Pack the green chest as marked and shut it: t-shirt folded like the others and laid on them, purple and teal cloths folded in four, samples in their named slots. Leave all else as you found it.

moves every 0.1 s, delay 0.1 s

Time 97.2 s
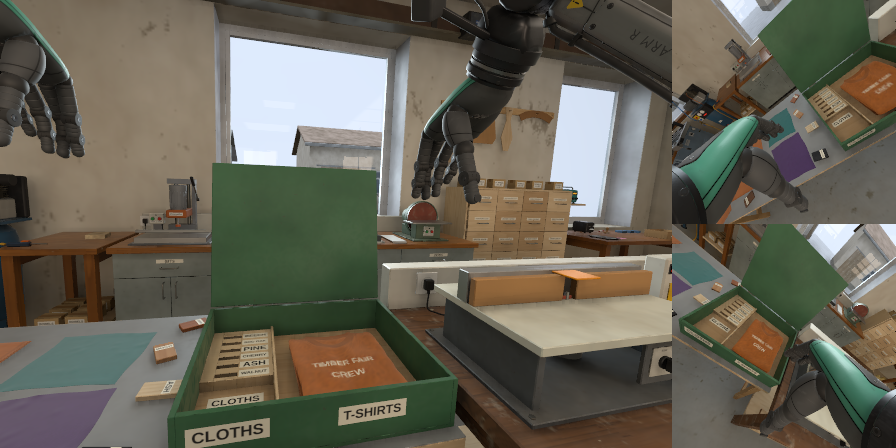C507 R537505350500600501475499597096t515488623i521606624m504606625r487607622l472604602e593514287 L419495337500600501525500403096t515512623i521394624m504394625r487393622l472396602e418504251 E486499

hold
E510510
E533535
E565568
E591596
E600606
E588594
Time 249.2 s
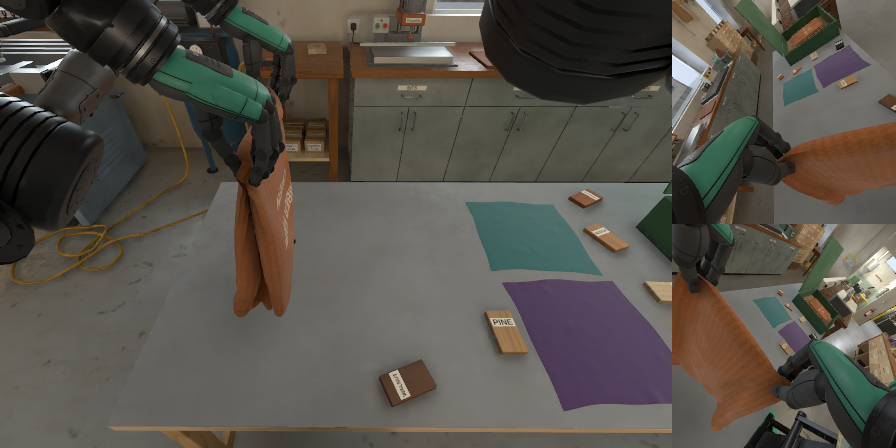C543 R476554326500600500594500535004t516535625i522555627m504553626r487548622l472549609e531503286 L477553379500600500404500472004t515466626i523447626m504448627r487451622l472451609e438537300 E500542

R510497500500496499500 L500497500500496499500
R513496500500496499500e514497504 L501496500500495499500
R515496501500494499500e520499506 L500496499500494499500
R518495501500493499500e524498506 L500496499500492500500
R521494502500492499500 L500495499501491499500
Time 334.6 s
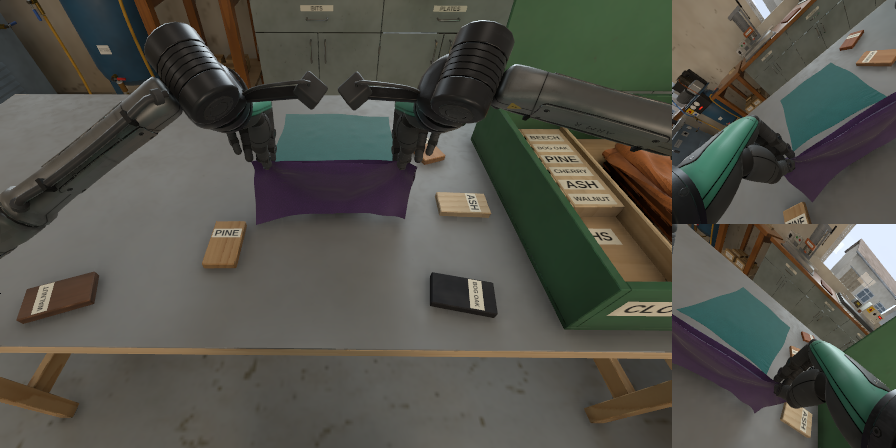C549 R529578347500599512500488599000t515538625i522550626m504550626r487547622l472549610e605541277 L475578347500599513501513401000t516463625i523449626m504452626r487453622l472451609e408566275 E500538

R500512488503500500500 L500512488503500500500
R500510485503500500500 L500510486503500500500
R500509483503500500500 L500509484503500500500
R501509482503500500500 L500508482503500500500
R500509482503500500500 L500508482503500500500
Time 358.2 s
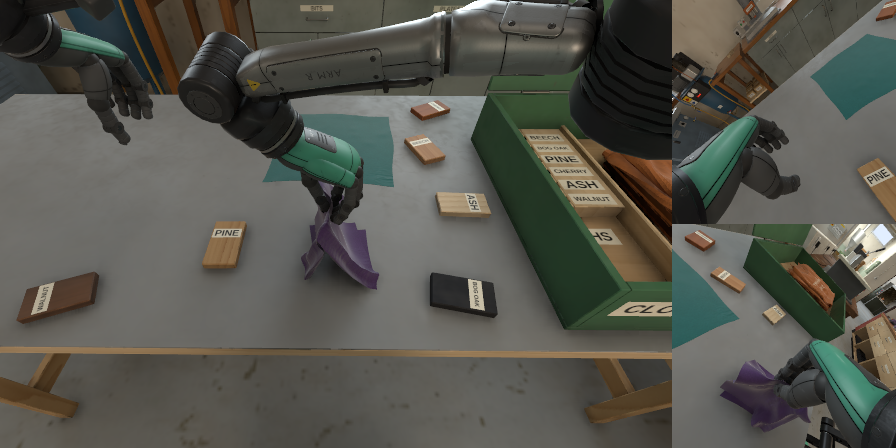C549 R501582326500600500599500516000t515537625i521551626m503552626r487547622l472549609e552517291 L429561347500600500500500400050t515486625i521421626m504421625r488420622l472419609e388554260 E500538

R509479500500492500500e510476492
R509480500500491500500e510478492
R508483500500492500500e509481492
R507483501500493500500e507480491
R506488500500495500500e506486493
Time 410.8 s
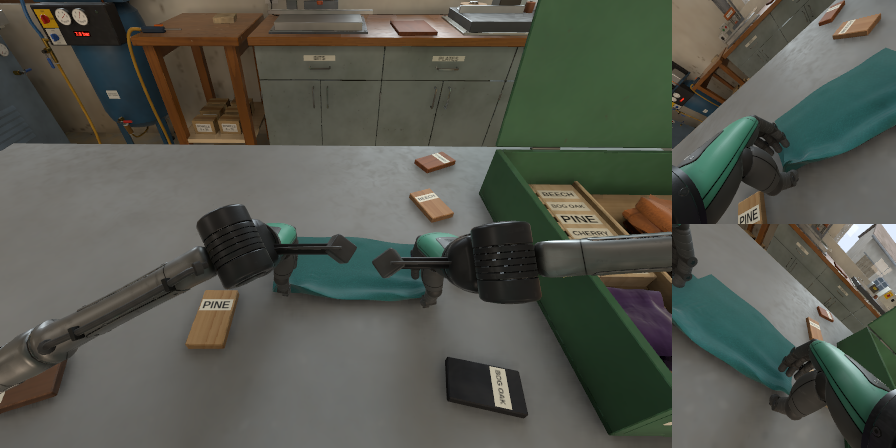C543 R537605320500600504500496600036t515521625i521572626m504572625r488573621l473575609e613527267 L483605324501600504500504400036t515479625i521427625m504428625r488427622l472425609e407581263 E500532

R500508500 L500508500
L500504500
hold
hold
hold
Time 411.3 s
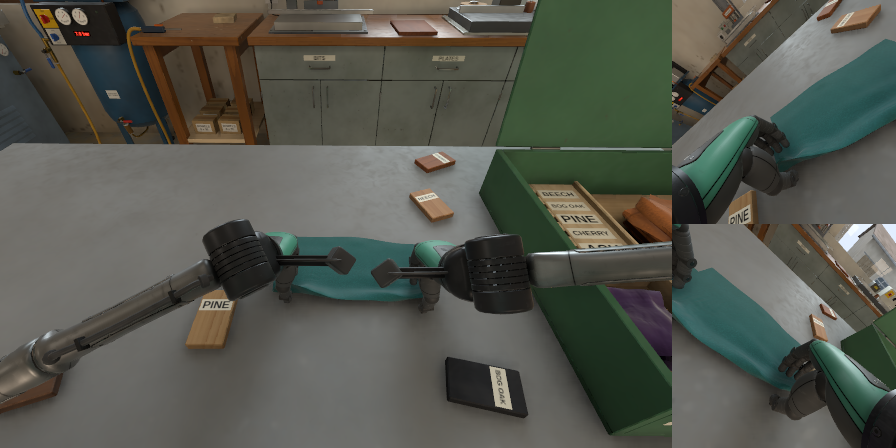C543 R537609320500600504500496600036t515521625i521572626m504572625r488573621l473575609e613528268 L483609324501600504500504400036t515479625i521427625m504428625r488427622l472425609e407583262 E500532

Rt500506500i500493500m500495500r500495500l500496500 Lt500494500i500505500m500505500r500506500l500505500
hold
Rt500506500i500493500m500495500r500495500l500496500 Lt500494500i500506500m500505500r500506500l500505500
Rt500505500i500493500m500495500r500495500l500495500 Lt500495500i500506500m500505500r500506500l500505500
Rt500505500i500493500m500495500r500495500l500495500 Lt500495500i500506500m500505500r500506500l500505500
Rt500505500i500493500m500495500r500495500l500495500 Lt500495500i500506500m500505500r500506500l500505500
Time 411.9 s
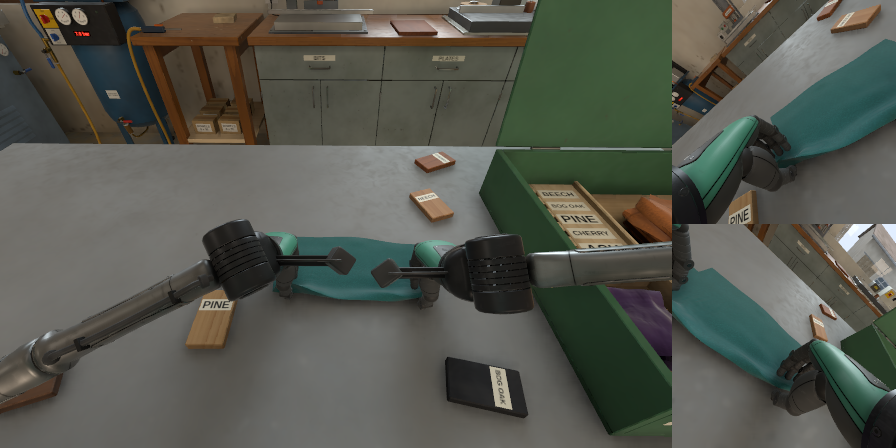C543 R537609320500600504500496600021t515528625i521563626m504565625r488566621l472569610e613528268 L483609324501600504500504400021t515471625i521435626m504435625r488435622l472432609e407583262 E500532

Rt500505500i500493500m500495500r500495500l500494500 Lt500495500i500506500m500505500r500506500l500505500
Rt500505500i500493500m500495500r500495500l500494500 Lt500495500i500506500m500505500r500506500l500505500
Rt500505500i500492499m500495500r500495500l500494500 Lt500495500i500506500m500505500r500506500l500505500
Rt500505500i500492499m500495500r500495500l500494500 Lt500494500i500506500m500505500r500506500l500505500
Rt500506500i500494498m500495500r500495500l500494500 Lt500494500i500506500m500505500r500506500l500505500
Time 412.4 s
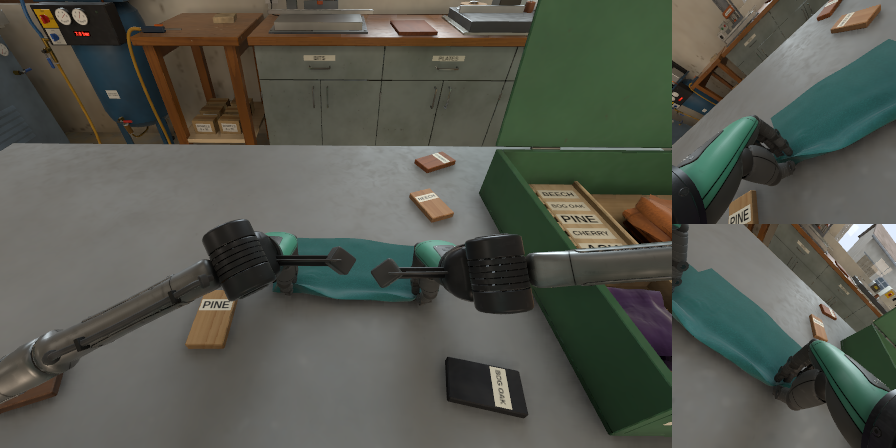C543 R537609320500600504500496600004t515536625i521552626m504558625r488558622l472560610e613528268 L483609324501600504500504400005t515464625i521444626m504442625r488445622l472440609e407583262 E500532

Rt500506500m500494500r500495500l500494500 Lt500494500i500507499m500505500r500506499l501505500
Rm500494499r500495500l500494500 Lt500493499i500507498m500506499r500506499l501505500
Rt500504499i500499500m500494500r500495500l500494500 Lt500492499m500506499l500505500
Rt500506498i500498499r500495500 Lt500496498i499503499m500506499r500502500l500505500
Rt501513496i499495498m500498499r500496500 Lt500493498i499504499m500502499l500504500
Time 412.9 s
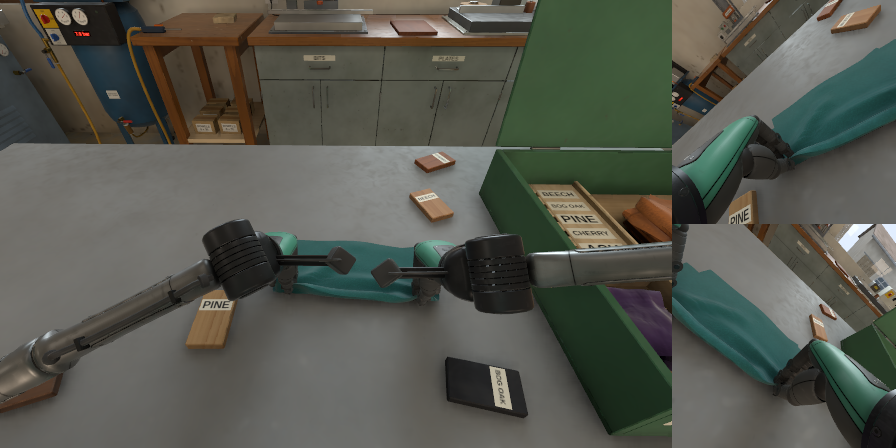C543 R537609320500600504500496600000t515535626i521549625m504551626r488550622l472551610e613528268 L483609324501600504500504400000t515462626i522448626m503448626r487453621l472448609e407583262 E500532

Rt502519494i499492497m501497497 Lt501487496i499507498m501503498
Rt502523493i499491497m501496497 Lt502481494i499510497m501504498
Lt502479493i499511496m501505498
hold
Lm500505497
hold
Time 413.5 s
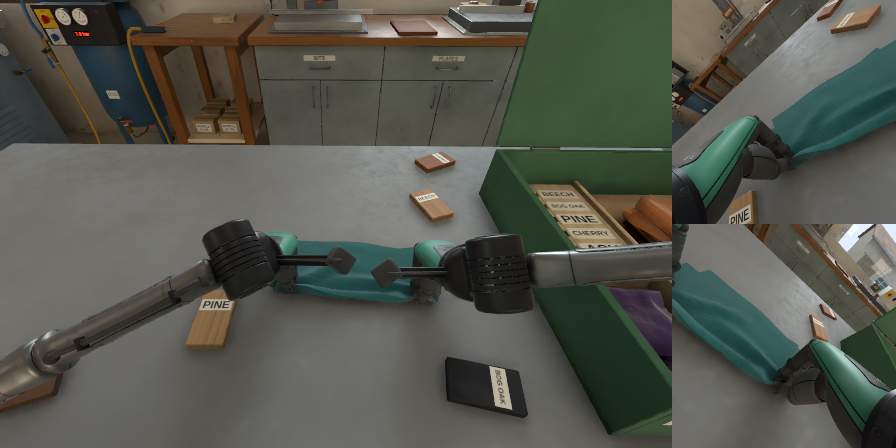C543 R537609320500600504500496600000t516538626i523550626m504551626r488547622l472549610e613528268 L483609324501600504500504400000t515461626i522449626m504448626r487453621l472451609e407583262 E500532

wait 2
R500499498 L500498498
R500497496 L500496496
R500494494 L500494493
R501493492 L500493491
R501493490 L500494489
R500495489 L500495488
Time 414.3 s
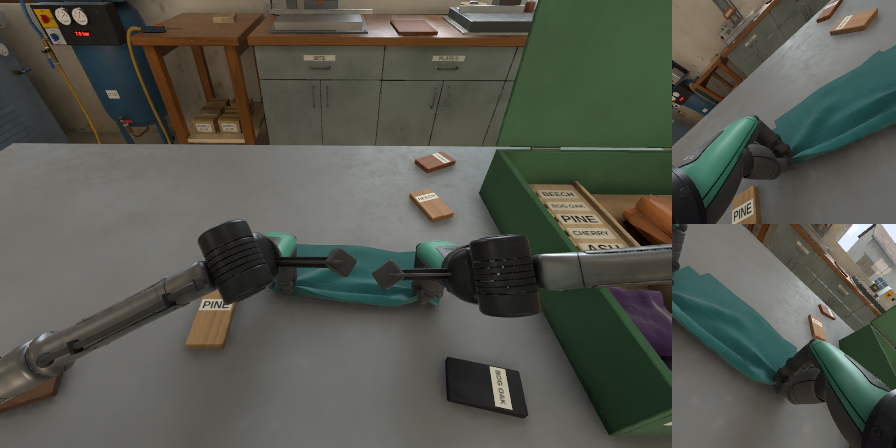C543 R537607318500600504500496600000t515538626i523550626m504551626r488547622l472549610e614528266 L483607322501600504500504400000t515461626i522449626m504449625r487453621l472451609e406582262 E500532

R500497489 L500497488501500500500
R500499489502500500500 L500499487502500500500e495499497
R500501488503500500500 L500501486503500501500
R500502487504500500500 L500501486504500501500
R500503488503500500500 L500502487503500500500
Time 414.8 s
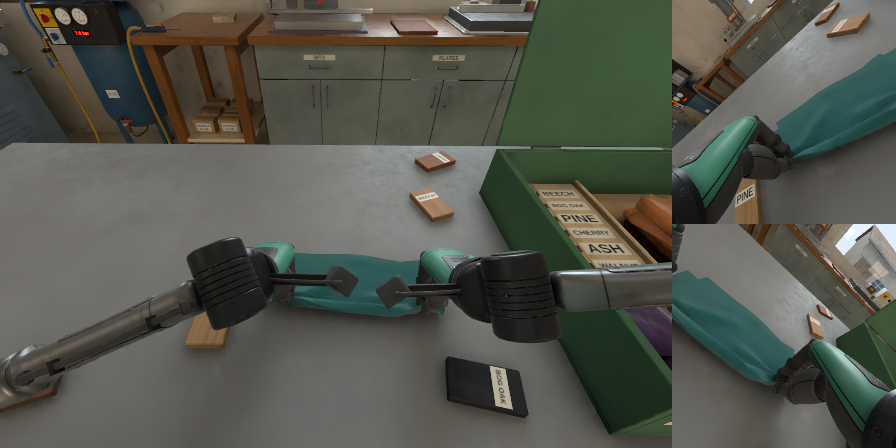C543 R537605312500600506500494600000t515539626i523550626m504551626r488547622l472549610e616528264 L483606315500600506500506400000t515461626i522449626m504449625r487453621l472451609e404582260 E500532

R500503489502500500500 L500503488502500500500
R500503492 L500504491501500500500
R499503494501500500500 L500503494501500500500
L500502497
R500501499 L500501499
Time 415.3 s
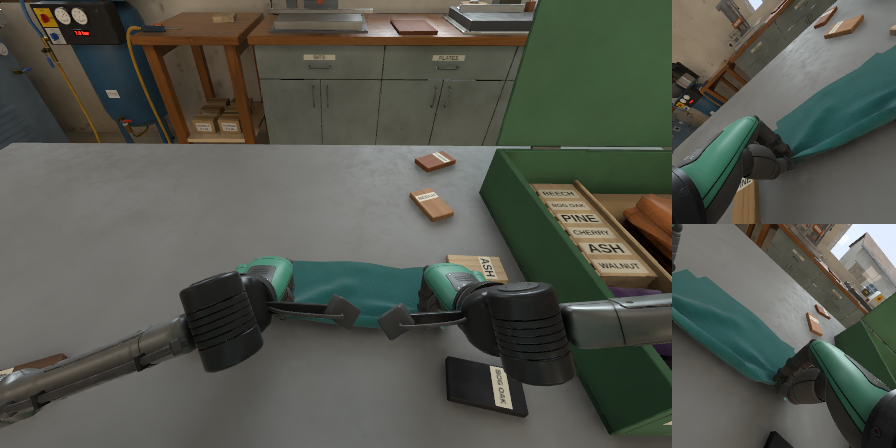C543 R537607308500599510500490599000t515538626i523550626m504551626r488547622l472549610e616530263 L483607310500599510500510401000t515461626i522449626m504449625r487453621l472451609e403583257 E500532

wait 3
R500500499t501516494i497492497m500498498r500502500l500502500 Lt501483494i498508497m501503498r500498501l499498500
R500500499499500500500t500503497i499503500m500507499r499509500l499509501 L500500499499500500500t501496498i499495501m500493500r499489501l498492501
R500500498t500489499i500516501m500513500r499519501l499520500 Lt500511499i499485501m500487500r499476502l498480501
R500500499498500500500t501483499i500520500m500517500r500522501l500522500 L500499499498500500500t501516499i500485499m500483500r500482500l500480500
R500500498t501483500i499519499m500514500r501514500l501515499 L500499498t500518499i500483498m500486500r501485499l501487499
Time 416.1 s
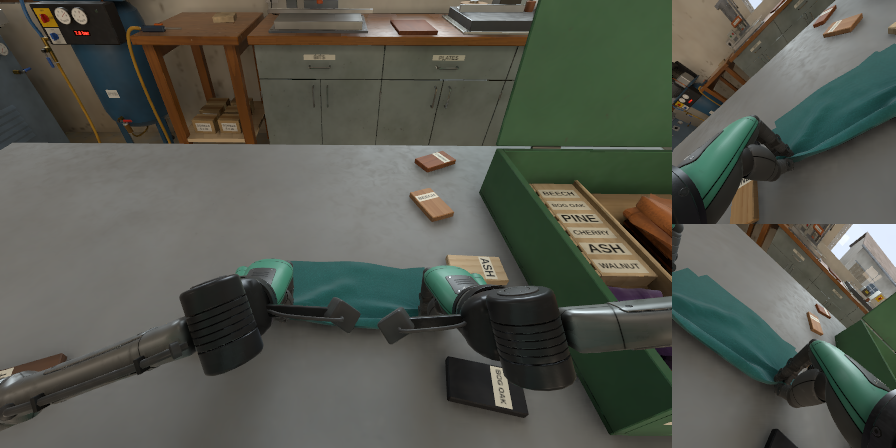C543 R537607307500600509500491600003t514538624i522554627m504558625r487556622l471558610e616530263 L483608310500600510500510400002t515461625i521445627m504443625r487442623l470443610e403583257 E500532

Rt500491500i499510499r501508499l501507499 L500499498498500500500t500510499r501494498l501492499
R500499498499500500500l501502499 L500500498i500494500l501496500
R500499498498500500500 L500500499498500500500r500499500l501497500
R500499498498500500500 L500500498
R500499499498500500500 L500499498498500500500
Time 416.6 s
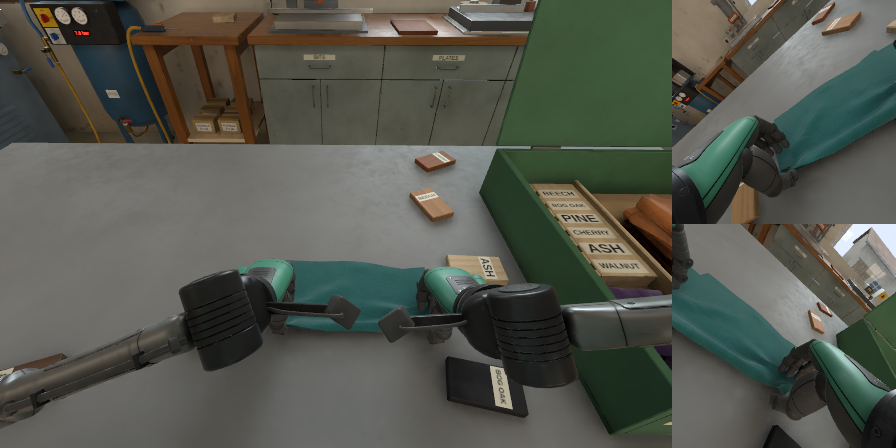C543 R537607306500600507500493600035t515522624i521571626m504571625r488572622l472574609e617530263 L483607309500600507500507400034t515478624i521428625m504429625r487428621l472427609e403583257 E500532

R500498499498500500500 L500498498
R500498499498500500500 L500498499498500500500
R500497499 L500497499
R500495498499500500500e500494499 L500495499499500500500
R500493498499500500500 L500492498499500500500
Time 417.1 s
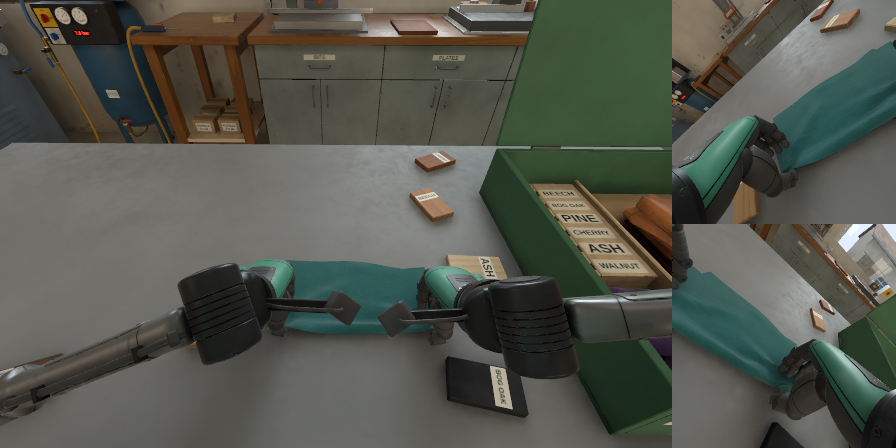C543 R537607306500600504500496600035t515522624i521571626m504572625r488572622l473574609e617529263 L483607308500600504500504400035t515478624i521428625m504429625r487428622l472426609e404583258 E500532

R499491499498500500500 L500491498
R500489500 L500489499499500500500
R500487501 L500487500
R500485501499500500500 L500485501499500500500
R499483501 L500483500499500500500e503494509
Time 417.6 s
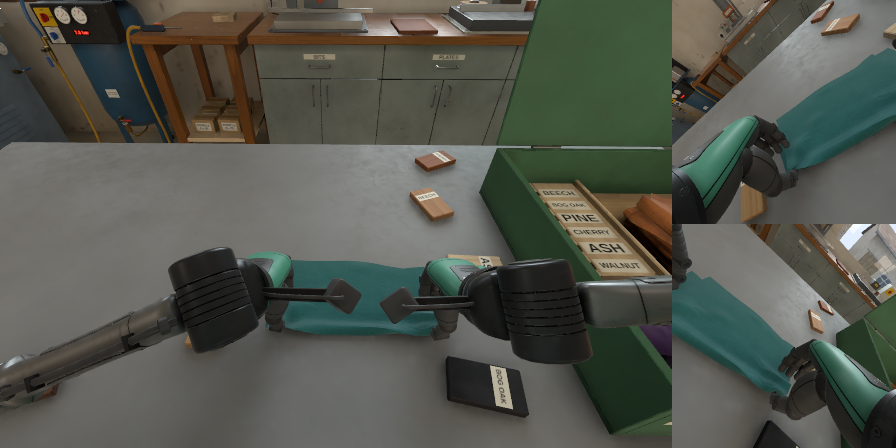C543 R537602305500600502500498600035t515522624i521571626m504572625r488572622l473574609e617526261 L483602308500600502500502400035t515478624i521428625m504429625r487428622l472426609e405582260 E500532

R499481502499500500500 L500480500499500500500e504493510
R500481502 L500480500499500500500e505494510
R500486502499500499500 L500486500
R500494500
L500499500
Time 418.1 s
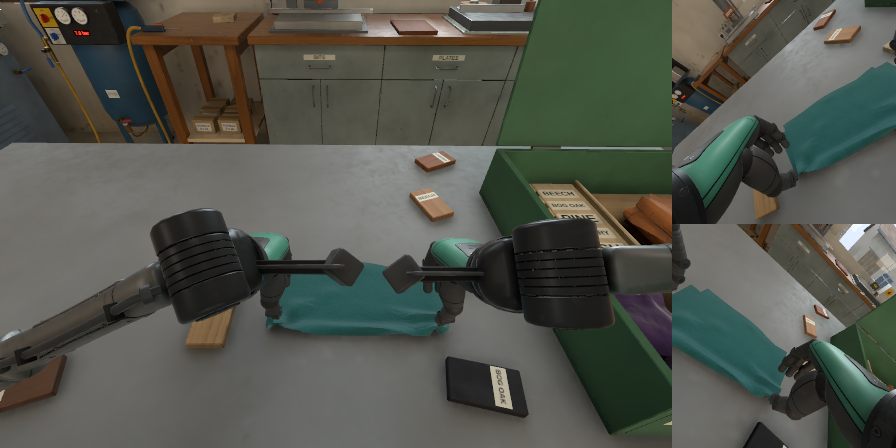C543 R537594306500600500500500600035t515522624i521572626m504572625r488572622l473574609e618523260 L483594308500600501500501400035t515478624i521428625m504429625r487428622l472426609e406580264 E500532

hold
hold
hold
R500499500500502501500t500498500i500502500m500502500r500502500l500502500 L497498500
R499498501500504500500t500493500i500507500m500507500r500507500l500507500 L494496501
R497496502500507500500 L491494501
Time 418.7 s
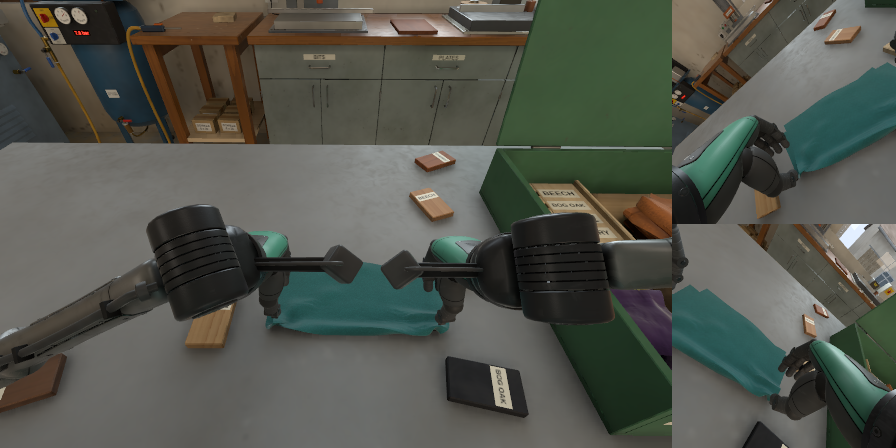C543 R537593306500600500501500600037t515521624i521573626m504573625r488573622l473575609e617523260 L482593308500600501500501400035t515478624i521428625m504429625r487428622l472426609e406580264 E500532

R495495504501509500500 L489492501
R494494505501512500500 L485490502501500500500
R493494506500514500500 L482488502
R492494507500516500500 L479487502501500500500
R491494508500517499500 L477486502501500500500
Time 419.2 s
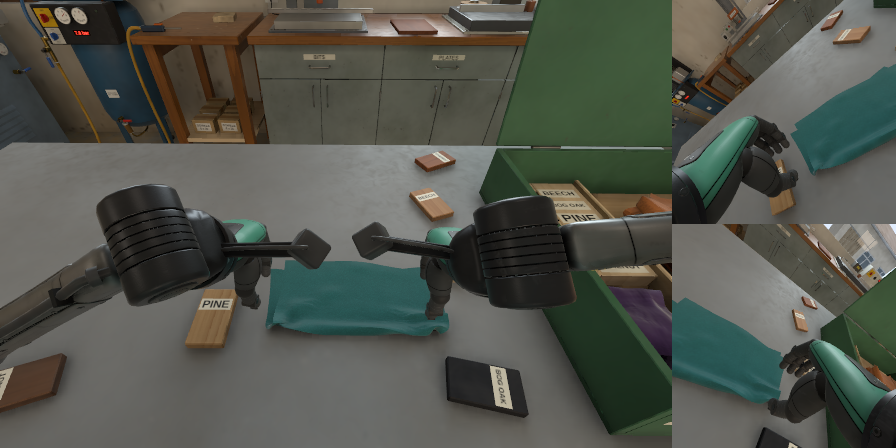C543 R534591308500600500520500598048t515515624i521578626m504578625r488579622l472580609e612520266 L475588309500600502500502400035t515478624i521428625m504429625r487428622l472426609e401577262 E500532

R490494508500518499500 L475486503502500500500
R490495508500518500500 L475487503
R490497507500518500500e474494518 L475487502501500500500
R490498506500517500500e473493516 L476488502501500500500
R489498506501517499500e473496516 L475488502e479481481
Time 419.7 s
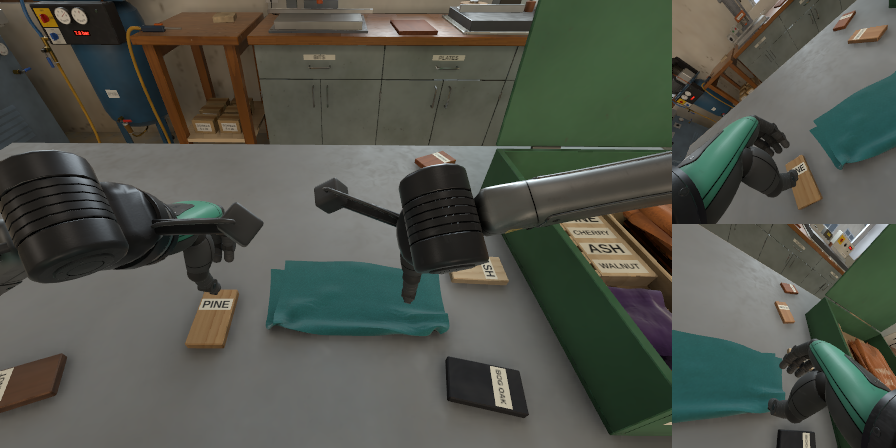C543 R529589312500600500549500587048t515515624i521578626m504578625r488579622l472581609e600517276 L463582310500600504500504400035t515478624i521428625m504429625r487428622l472426609e392572254 E500532

R489500506501518499500e475501516 L474490502501500500500
R488500506500518500500e474502515 L474489503502500500500
R489502505500518500500 L475491502502500500500
R489502505500518500500 L474490502502500500500
R488502505501518499500e473497510 L474491501502500500500
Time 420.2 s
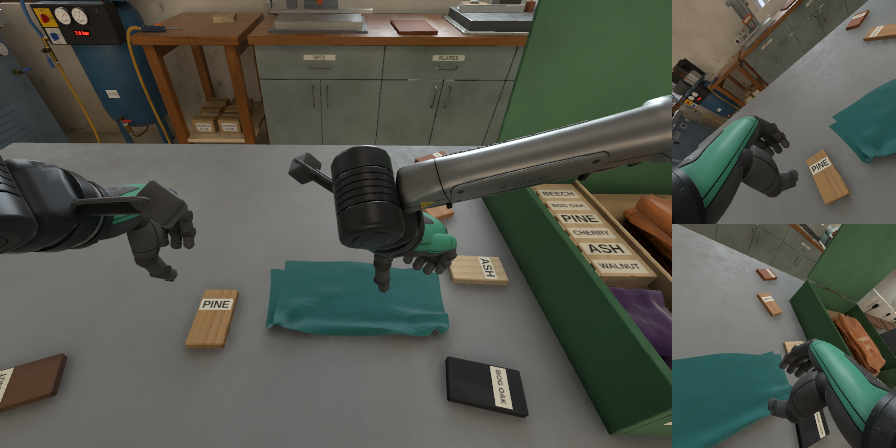C543 R524589315500600500574500568048t515515624i521578626m504578625r488579622l472581609e587517284 L451577311500600507500507400035t515478624i521428625m504429625r487428622l472426609e382561243 E500532

R488503505501518499500e470492508 L473491501502500500500
R488504504501517499500e470489504 L474491501502500500500
R488504504500516500500e473492504 L476492502502500500500e493418463
R489505504500515500500e477498504 L480493501e502417466
R490505504500515500500e480503505 L478492501502500500500
